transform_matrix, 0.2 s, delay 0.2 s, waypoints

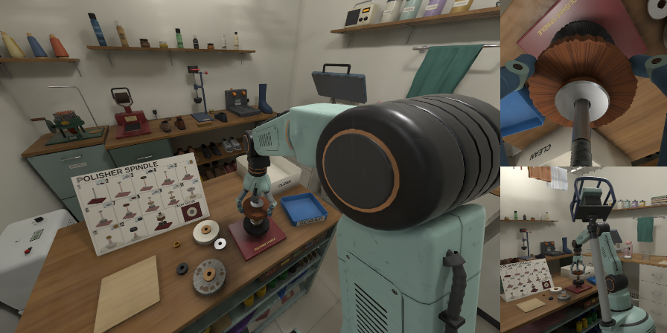R 415 -84 164, -1 0 -100, 94 34 -1, 94, tips 0 -56 146, 47 27 146, -48 28 146. Base. Camera 57 163 613, 72 -44 -54, -52 -85 0
matrix: -0.340 0.941 -0.007 0.415 0.941 0.340 0.005 -0.084 0.007 -0.005 -1.000 0.164; gripper: 0.094; thumb: 0.000 -0.056 0.146; index: 0.047 0.027 0.146; middle: -0.048 0.028 0.146
base: 0.000 0.000 0.000

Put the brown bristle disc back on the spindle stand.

matrix: -0.339 0.941 -0.005 0.415 0.941 0.339 0.004 -0.084 0.006 -0.003 -1.000 0.147; gripper: 0.080; thumb: 0.000 -0.020 0.139; index: 0.001 0.002 0.129; middle: -0.002 0.002 0.130
